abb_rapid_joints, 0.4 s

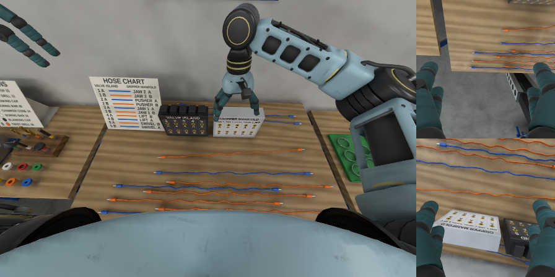R joints 88 27 -76 95 97 -111 -27, 429 -87 1227, -17 -9 -98, -14 99 -7, 112, tips 19 -66 131, 19 66 131, -19 66 131, -19 -66 131. L joints -4 128 25 92 130 -104 107, 396 382 1425, 0 0 -100, 0 -100 0, 112, tips 19 66 131, 19 -66 131, -19 -66 131, -19 66 131. Torso joints 891. Base. Head 0 60. Camera 122 2 1574, 50 0 -86, 0 -100 0
T_ROB_R: MoveAbsJ [88.2,26.5,-76.5,95.3,97.2,-111.1,-26.7], vmax, fine, tool0;
T_ROB_R: g_MoveTo 111.7;
T_ROB_R: Set_thumb [18.6,-65.9,131.2];
T_ROB_R: Set_index [18.6,65.7,131.2];
T_ROB_R: Set_middle [-18.6,65.7,131.2];
T_ROB_R: Set_ring [-18.6,-65.7,131.2];
T_ROB_L: MoveAbsJ [-4.1,127.8,25.1,91.9,129.9,-104.4,107.2], vmax, fine, tool0;
T_ROB_L: g_MoveTo 111.7;
T_ROB_L: Set_thumb [18.6,66.1,131.0];
T_ROB_L: Set_index [18.6,-66.1,131.0];
T_ROB_L: Set_middle [-18.6,-66.1,131.0];
T_ROB_L: Set_ring [-18.6,66.1,131.0];
Set_torso [890.8];
Set_base [0.0,0.0,0.0];
Set_head [0.1,59.5];

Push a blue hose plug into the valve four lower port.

T_ROB_R: MoveAbsJ [59.4,38.5,-65.3,117.2,75.5,-107.2,-21.7], vmax, fine, tool0;
T_ROB_L: MoveAbsJ [-4.1,127.8,24.9,92.0,129.8,-104.2,107.2], vmax, fine, tool0;
Set_torso [891.6];
Set_base [0.1,0.0,0.0];
